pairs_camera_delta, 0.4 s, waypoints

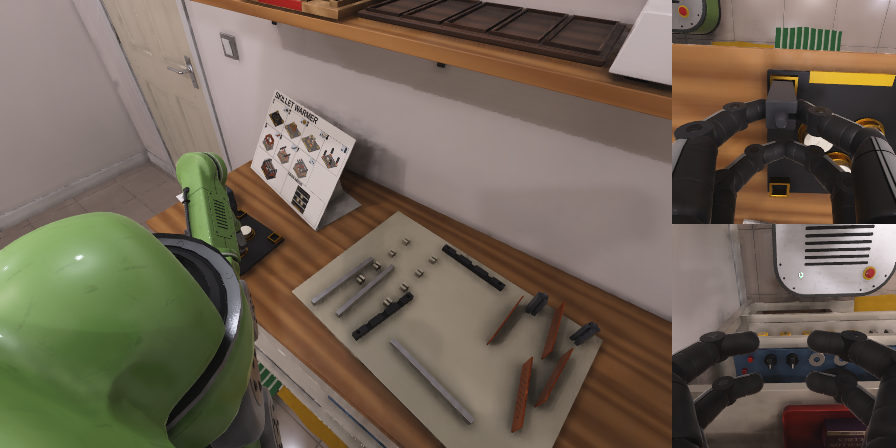R 237 646 535, 1 69 72, -78 -45 44, 34, tips 19 -25 130, 18 25 131, -18 25 131, -18 -25 130. L -271 74 815, -1 70 71, -79 -44 43, 15, tips 18 13 146, 18 -18 146, -18 -4 142, -18 6 143. Base. Head 39 46. Camera 1601, 0 -70 -72

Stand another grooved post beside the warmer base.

R: position x=+0 y=+0 z=+0 rotation rx=+0.1 ry=+0.0 rz=+0.0 thumb thumb_x=+0 thumb_y=+0 thumb_z=+0 index index_x=+0 index_y=+0 index_z=+0 middle middle_x=+0 middle_y=+0 middle_z=+0 ring ring_x=+0 ring_y=+0 ring_z=+0 | L: position x=+0 y=+7 z=+7 rotation rx=+0.4 ry=+0.3 rz=+0.4 grip=-15 thumb thumb_x=+0 thumb_y=-27 thumb_z=-15 index index_x=+0 index_y=+39 index_z=-22 middle middle_x=+0 middle_y=+25 middle_z=-16 ring ring_x=+0 ring_y=-26 ring_z=-16 | base forward=+0 left=+0 turn_left=+0.0 | head pan=-0.1 tilt=+0.0
